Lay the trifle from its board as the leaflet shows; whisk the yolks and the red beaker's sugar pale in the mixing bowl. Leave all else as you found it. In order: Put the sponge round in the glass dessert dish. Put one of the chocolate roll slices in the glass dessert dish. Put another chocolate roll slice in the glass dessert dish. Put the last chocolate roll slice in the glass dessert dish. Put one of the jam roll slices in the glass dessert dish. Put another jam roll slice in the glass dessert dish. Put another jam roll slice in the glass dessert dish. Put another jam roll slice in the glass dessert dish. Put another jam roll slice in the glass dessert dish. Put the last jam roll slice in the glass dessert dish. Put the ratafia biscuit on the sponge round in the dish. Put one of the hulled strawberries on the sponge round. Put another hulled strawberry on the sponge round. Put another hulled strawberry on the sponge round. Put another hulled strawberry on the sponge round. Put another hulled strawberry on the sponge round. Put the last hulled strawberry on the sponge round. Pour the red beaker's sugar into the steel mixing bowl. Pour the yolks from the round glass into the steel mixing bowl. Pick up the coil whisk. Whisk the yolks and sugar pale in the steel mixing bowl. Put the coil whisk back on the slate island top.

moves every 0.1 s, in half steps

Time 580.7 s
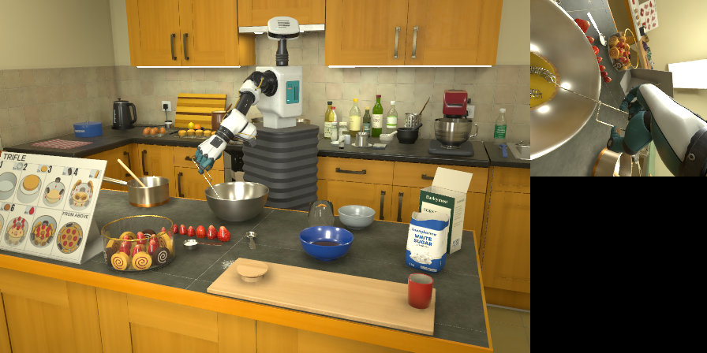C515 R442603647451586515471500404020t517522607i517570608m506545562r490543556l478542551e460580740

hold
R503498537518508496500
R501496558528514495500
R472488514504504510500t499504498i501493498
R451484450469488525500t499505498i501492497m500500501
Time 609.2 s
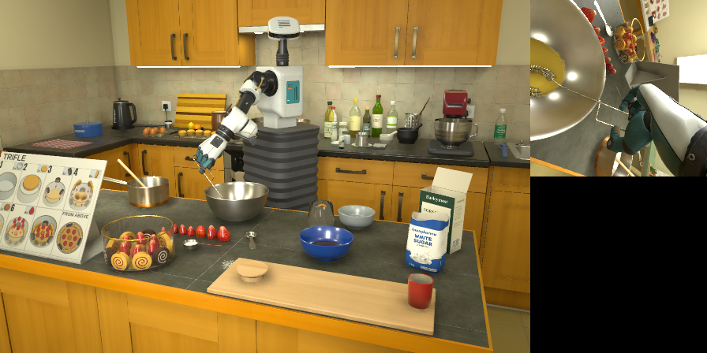C515 R442603652453585524467509406020t517522607i517569608m506545562r490543556l478542551e460579740

R474494436465482515500t500509497i502488495
R567516440472474486500
R581516499503492475500t500510496
R523496575537518486500
R460480582537526506500
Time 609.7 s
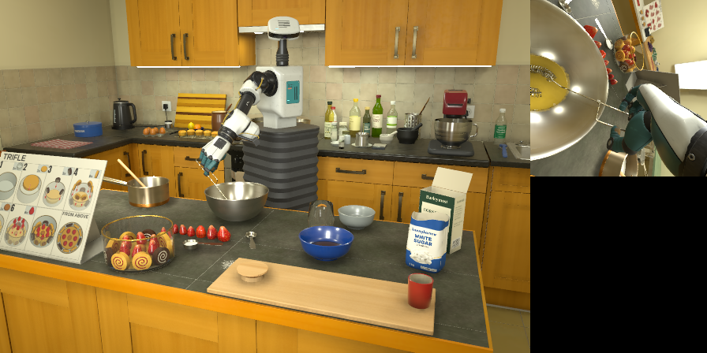C515 R446605647455588516473504404020t517522607i517569608m506545562r490543556l478542551e461580740

R424474511497508525500
R450486446469488522500
R539510434469476494500t500509496i501489495
R585520478493484476500t501510496i502488495
R543502553527510482500i502488495
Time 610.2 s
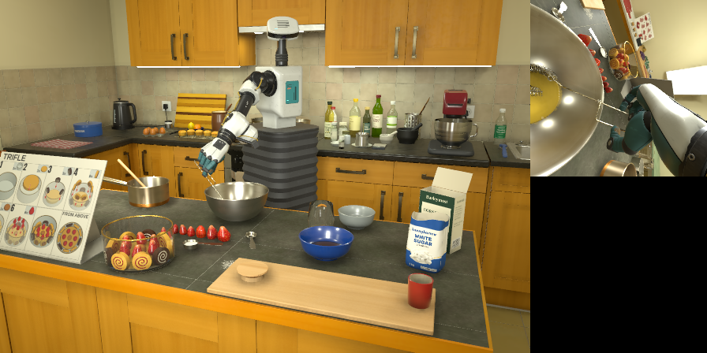C515 R445605642452588506477494403020t517522607i517569608m506545562r490543556l478542551e462581740

R477484590544526499500
R432474533511514520500t500510496
R434482458471492528500
R512504432465478504500t500508497i502490496
R582520458483480477500t500509496i502489495
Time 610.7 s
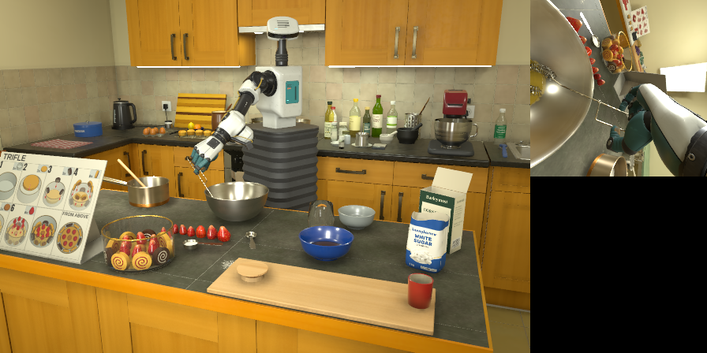C515 R438603643446584508474493404020t518522607i517569608m506545562r490543556l478542551e459580741

R563508530517502478500t500510496i502488495
R498488592544526493500
R442476557523520514500
R421476474480498528500
R482496433465480512500t500509496i501489495
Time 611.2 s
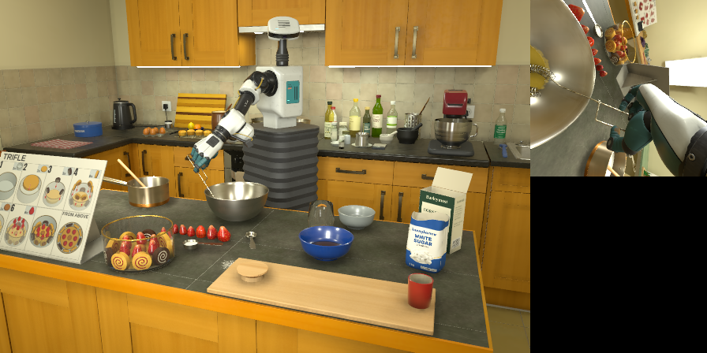C515 R436602646446583514471496404020t517522607i518569608m506545562r490543556l478542551e459579741

R571520444475476483500
R578516508507494476500t500510496i501488495
R516494579541522488500
R454476576534524509500
R421474499491504528500
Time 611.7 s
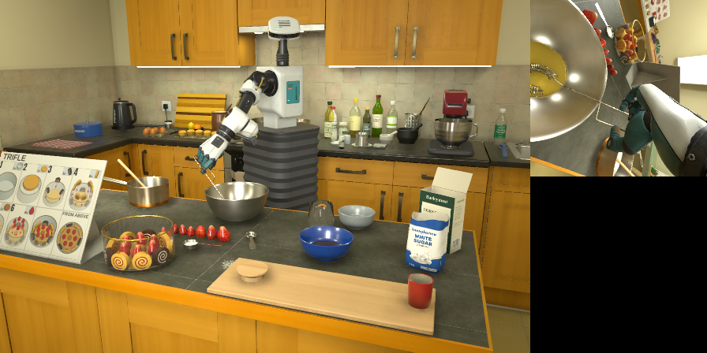C515 R443604652454585524468509406020t517522607i517569608m506545562r490543556l478542551e460579740

R457490442464484521500
R549514435469476488500t500509496i502489495
R584518485496488473500t500510496i502488495
R539500560531514483500t500508497i502490496
R472482589542526503500t500510496i502488495
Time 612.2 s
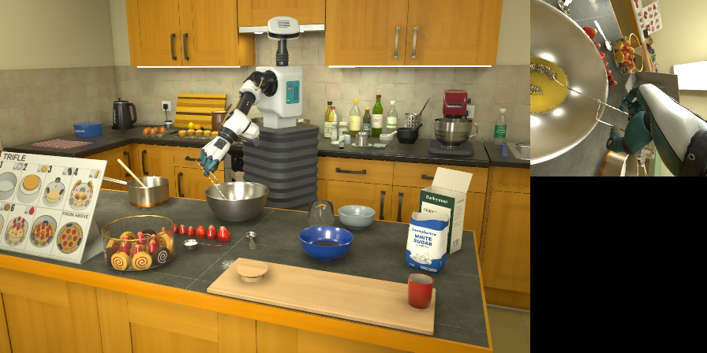C515 R445605649455587519471506405020t517522607i517569608m506545562r490543556l478542551e462580740

R429476525507512521500
R438482454472490525500
R518504432465476501500t500508497i502490496
R582520464483480477500t500510496i502488495
R558508536521506479500
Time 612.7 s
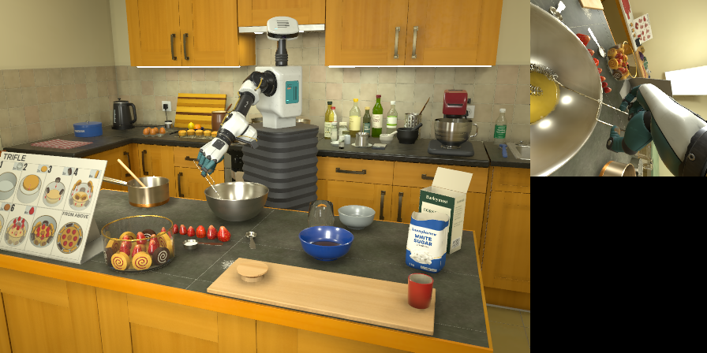C515 R446606642454588506477495403020t518522607i517569608m506545562r490543556l478542551e461581741

R489486592547526496500
R439474549518518516500
R425478470476496529500
R491498433465480510500t500508497i502490496
R577520447478476480500t500509496i502489495
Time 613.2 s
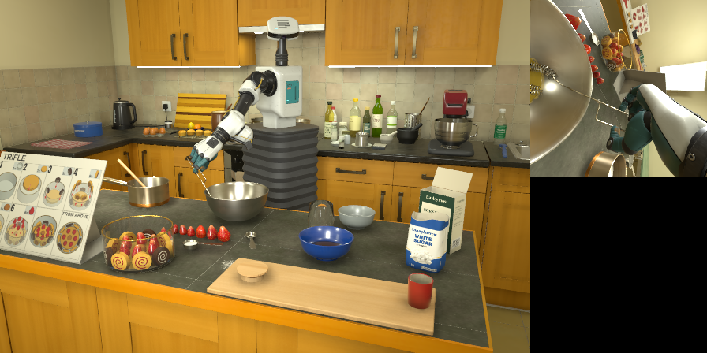C515 R439604642448585507475493403020t517522607i517569608m506545562r490543556l478542551e459579741

R573512515510496476500t500510496i502488495
R511492585543522489500
R447476572531524512500
R418476494488504528500
R465492439464484518500
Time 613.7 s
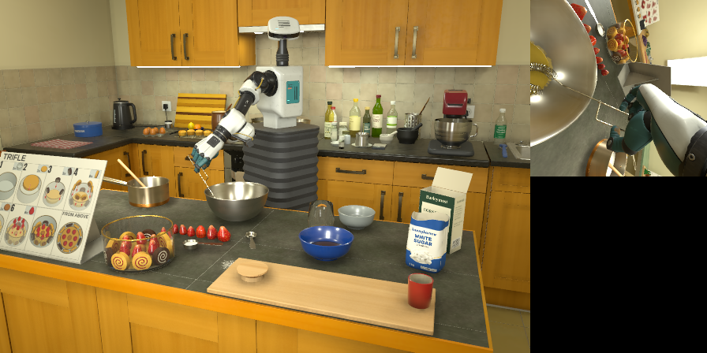C515 R436602647446583515470498405020t518522607i517569608m506545562r490543556l478542551e459579740

R559516437470474487500t499509496i502489495
R583516494500490475500t499510496i502488495
R532498567535516485500t499508497i502490496
R465480585540526503500t500510496i502488495
R425474518501510524500
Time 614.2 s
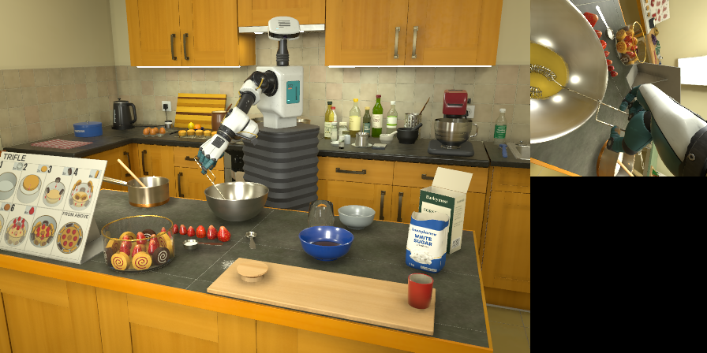C515 R442603652453585524468509406020t517522607i517569608m506545562r490543556l478542551e460579740

R444484451469490525500
R530508434466476497500t500509496i502489495
R584520471489482474500t500510496i502488495
R551504546526508480500
R485486593545528498500
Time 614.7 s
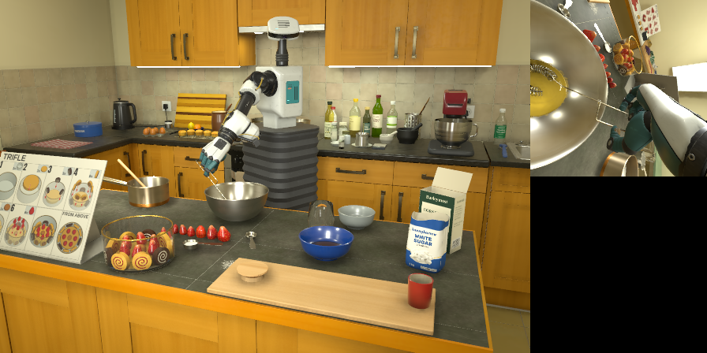C515 R446605648455587518472505404020t517522607i517569608m506545562r490543556l478542551e462580740

R436476540515516519500
R428480464474494528500
R501500432465478507500t500508497i502490496
R580518453479478479500t500509496i502489495
R569510522513500476500t500510496i502488495
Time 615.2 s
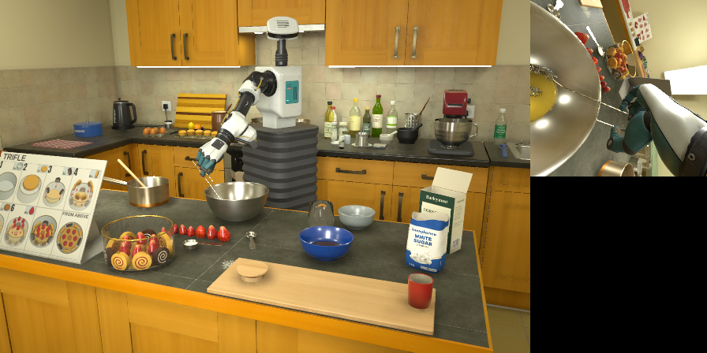C515 R446605641453588505478494403020t517522607i517569608m506545562r490543556l478542551e461580740

R503490589545524492500
R444476566527522513500
R420476484484500530500
R472494435465482515500t500509496i502489495
R564518437472474486500
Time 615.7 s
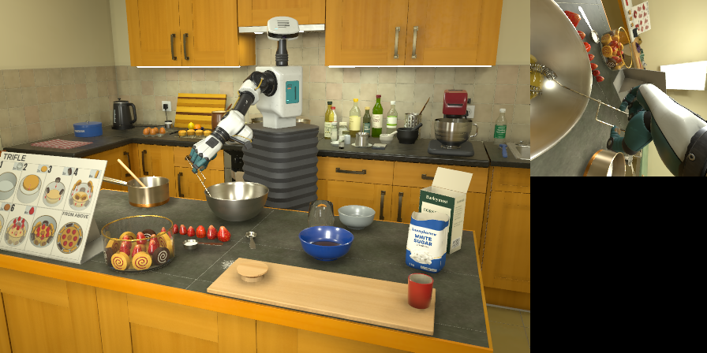C515 R436603645446583511472495404020t517522607i517569608m506545562r490543556l478542551e459579741

R581516499503492475500t500510496i502488495
R523496575537520486500
R458478583537526506500
R422474509497508525500
R450486446469486522500
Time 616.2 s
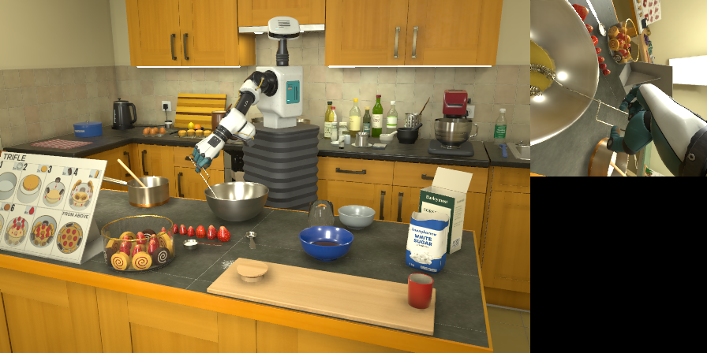C515 R437602648447583517469499405020t517522607i517569608m506545562r490543556l478542551e459579740

R540510435469476494500t500509496i502489495
R582518467486482477500t500510496i502488495
R534500517507502490500t500508497i502490496
R478484544518514504500t500509496i502489495
R469484537514512506500t500510496i502488495
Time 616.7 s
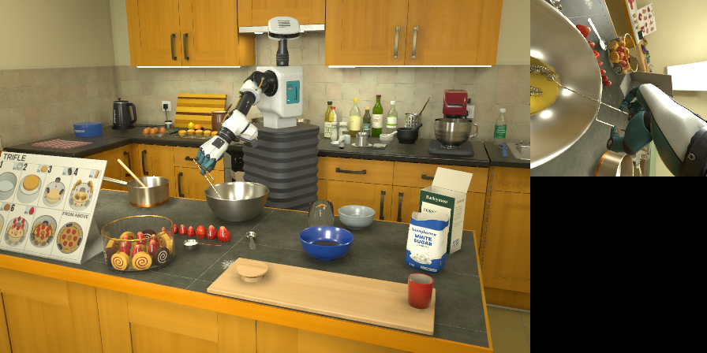C515 R443604645451586512473498404020t517522607i517569608m506545562r490543556l478542551e461580740

hold
Rt500506497i502491497
Rt499503498i501494498
hold
hold
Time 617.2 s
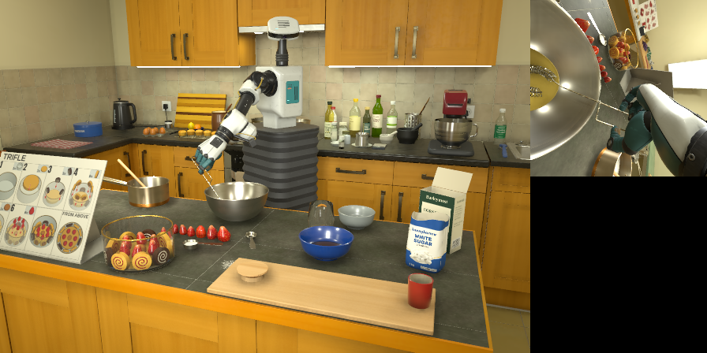C515 R442603647451586515471500404020t517522607i517570609m506545562r490543556l478542551e460580740

R500484503
R500468503
R500448503
R500434503
R501416504t500504498i501493497
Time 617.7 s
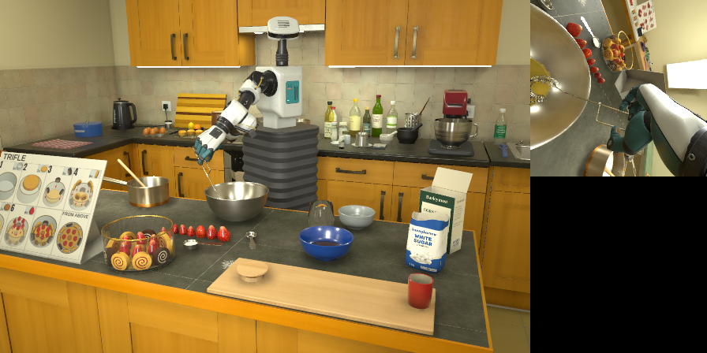C515 R442593646451586515471500404020t517523607i517570609m506545562r490543556l478542551e460577738

R501402504t500503498
R500400506499508496500
R499412507497516491500
R499458510493528487500
R497506511490540482500
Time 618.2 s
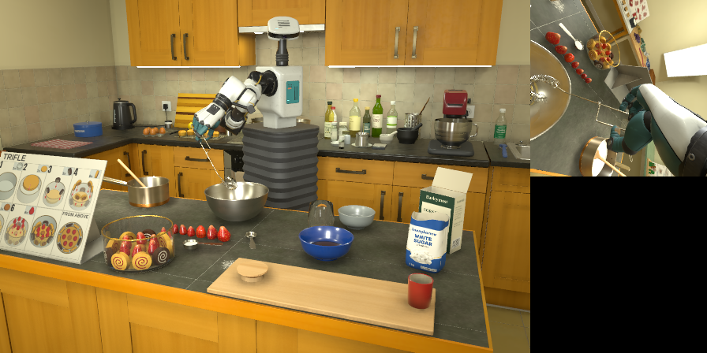C515 R442576648459590518458500409020t517522607i517570609m506545562r490543556l478542551e464568732

R496542513487546479500
R493552515483548477500t499504498m500500501
R491554517482546479500t499503498
R491550517479546479500t499504498
R491548520478546480500
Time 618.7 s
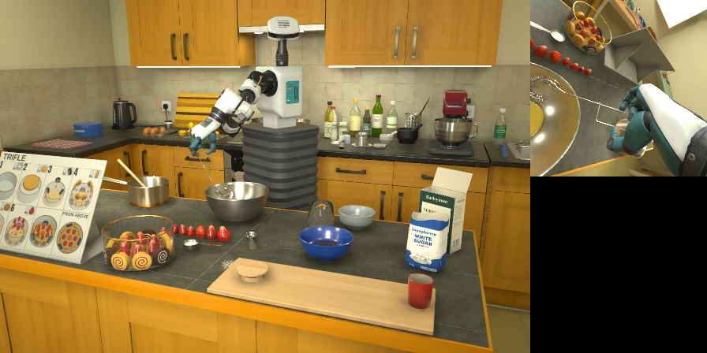C515 R441590650485598515425499434020t517522607i517570609m506545563r490543556l478542551e461571735

R491548520476546481500t500505498i502492497
R490548521475546483500t500506498i502491496
R490548521473546484500t501507497i502489495
R487546521472548488500t502508497
R487548521470548490500t503510496i501488494
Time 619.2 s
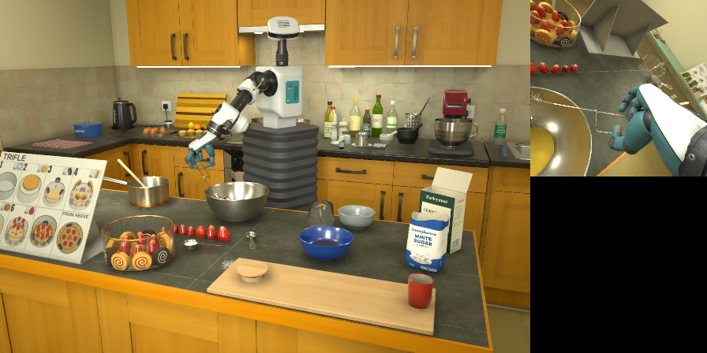C515 R438603654501600495405499469010t516528605i519562605m506545563r490543556l478542551e450575742

R488548523470548493500t502510497i501490496
R488548525472546494500t501506499i500495499
R488546525472546497500t500498503i499500504m500498511r500497510l501497509
R491528517480530500500t500498503i499500504
R497510508492512500500t500500503i500499504
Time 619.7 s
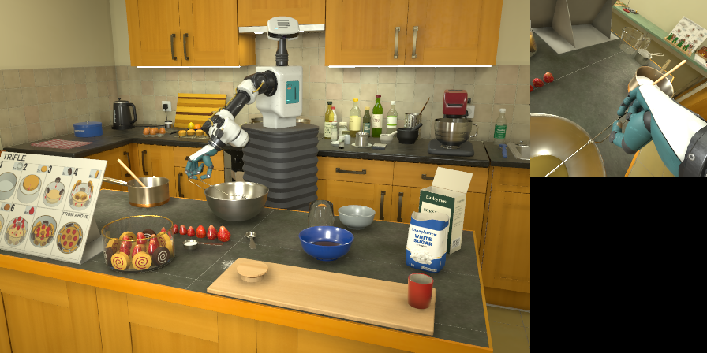C515 R435614658498596474400499502003t517532606i519557607m506543573r490540565l479539559e444579749

Rt500503501i500497501l500500502
Rt500504500i500495500
R501496501500500500500t500505500i500495500
hold
Rt500503500
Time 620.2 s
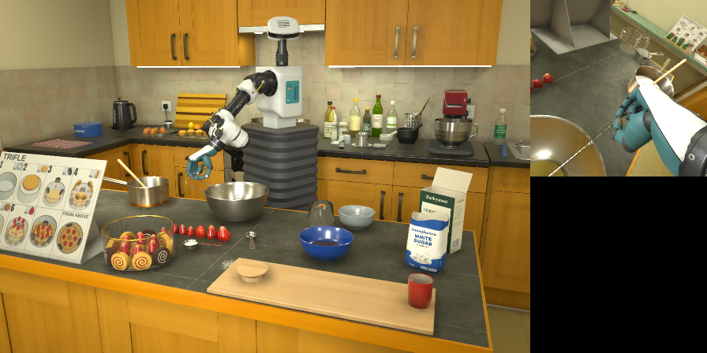C515 R435614658499596473400499502000t517538607i519552608m506543574r490540566l479539560e444579749

R501494504t500494500i499511500
R501486504t500491499i498513499
R500476503t500492500
R501466501
R503456503i500501500
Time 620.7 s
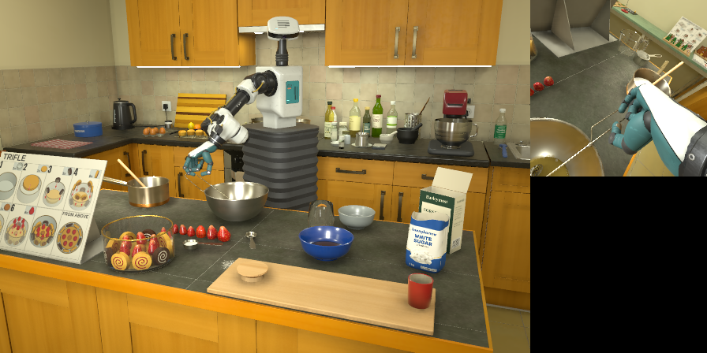C515 R435609658499596473400499502009t517530607i518564608m506543574r490540566l479539560e443577749

R503444503
R500434503
R500432503
R501442504
R501464504
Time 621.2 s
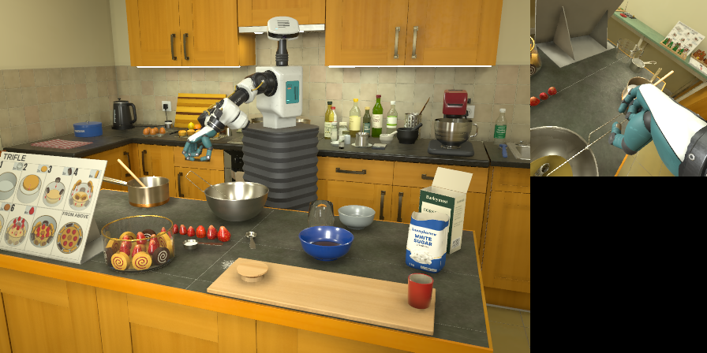C515 R435596658499596473400499502009t517530607i518564608m506543574r490540566l479539560e440570746

R501482501
hold
hold
hold
hold
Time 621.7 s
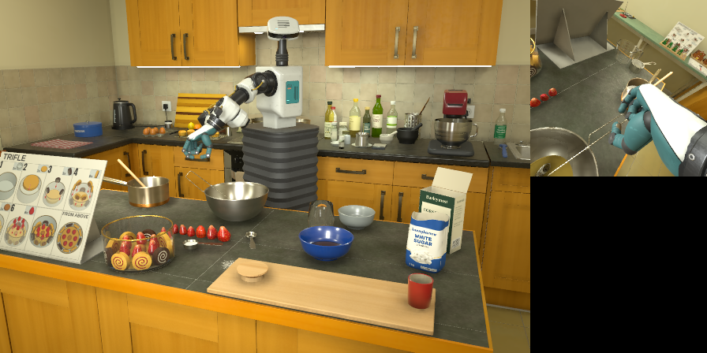C515 R435594658499596473400499502009t517530607i518564608m506543574r490540566l479539560e440570746

Ri500501501
Rt501496505i499505507m500500506
Rt500485514i500518516m499503522
Rt501471517i503532516m498525543
Rt499468512i505533508m500557543
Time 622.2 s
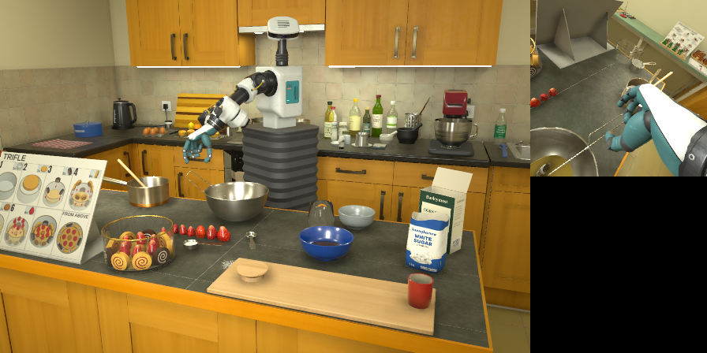C515 R435594658499596473400499502036t518515620i517584624m505547599r490540566l479539560e440570746

Rt498475503i505519501m501559527
Rt497487499i504509499m502534507
Rt498493498m501514499
hold
Rm500504500
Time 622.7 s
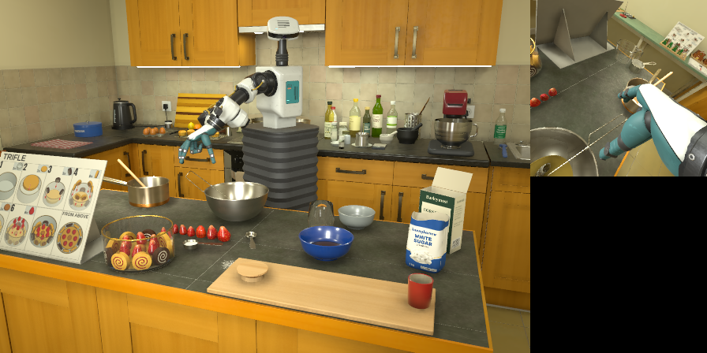C515 R435594658499596473400499502096t515488623i524605625m506605625r490540566l479539560e440570746

hold
R501492504t500514502i500490501m500489501
R500478503t500517502i500488501m500488500
R500464503t500515501i500488500m500489500
R503458503t500510500i500491500m500489500
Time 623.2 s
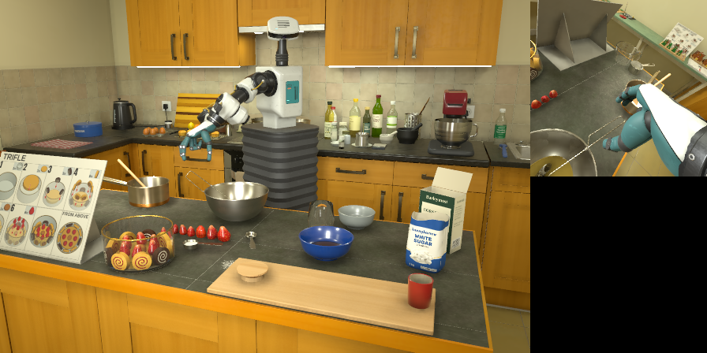C515 R435590658499596473400499502073t515505625i523591626m506594625r490540566l479539560e439568745

R503464503t500510500i500490500m500488500
R500478503t500513500i500489500m500488500
Rt500511500i500490500m500488500
Rt500509500i500489500m500488500
Rt500501500i500496500m500495500
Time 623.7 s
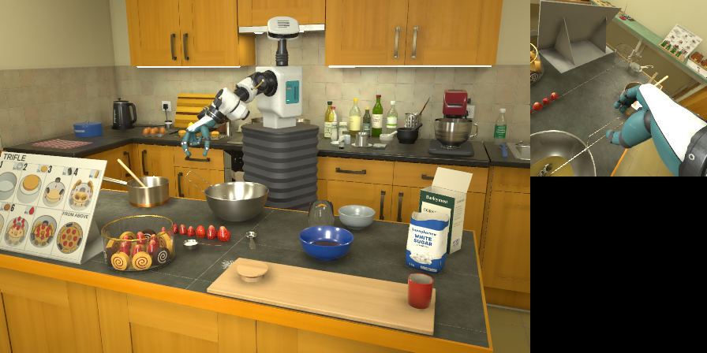C515 R435587658499596473400499502040t515520625i523575626m506574626r490540566l479539560e440567744

Rt500505499i500496499m500497499r500500499l500500499
Ri500495500m500496500r500500501l501500500
R503496503t500504500 B501500499
Rt500504500i500498500m500498500r500500501 B504501495
Rt500501500i500499500m500499500 B509503489
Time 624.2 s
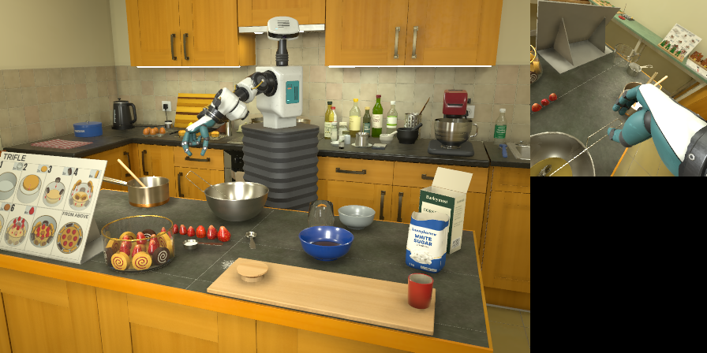C515 R434587658499596473400499503031t515524624i523570626m506570625r490540566l479539560e440567744

B515505482
B520506475
R507498499 B526507469
B531508463
B535509457
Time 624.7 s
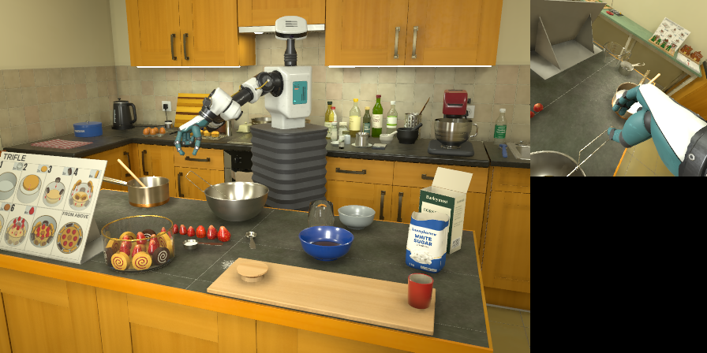C515 R427587660496596474401499513030t515524624i523570626m506570625r490540566l479539560e441567745

B538510452
B542511449
B545512445
B548512441
B550512438
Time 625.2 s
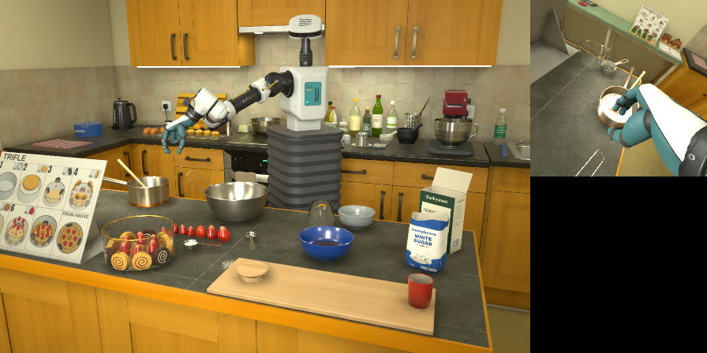C515 R411587668490596475406499535030t515524624i523570626m506570625r490540566l479539560e443567748

B550512439
B553513436
B552513437
B552513437
B551513438
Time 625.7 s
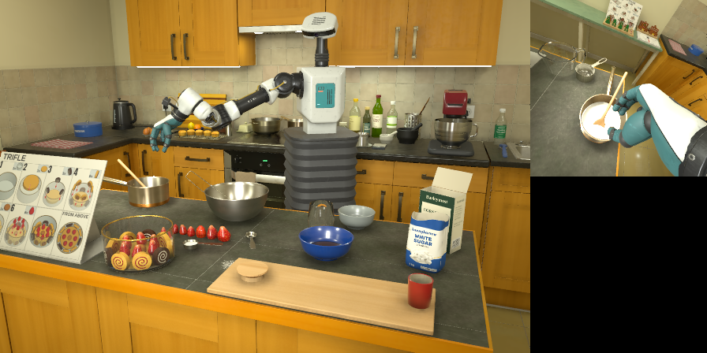C515 R396587680484596478417499556030t515524624i523570626m506570625r490540566l479539560e446567750

B549512440
B546511443
B543511447
B541511450
B537510455
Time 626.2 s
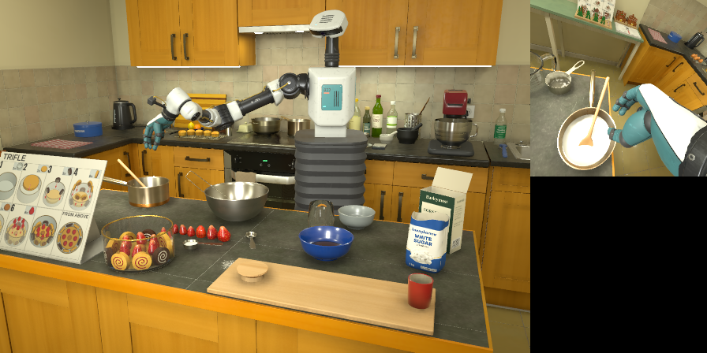C515 R386587691481596482430499571030t515524624i523570626m506570625r490540566l479539560e449567751

B533509460
B528507466
B522506472
B517505478
B512504485
